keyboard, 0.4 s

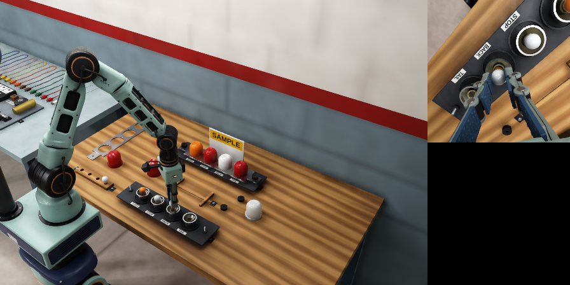R -160 1088 1130, 0 100 0, -40 0 91, 22. Base. Camera 1190, 0 59 81, 100 1 0

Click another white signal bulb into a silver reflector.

> f18 x5
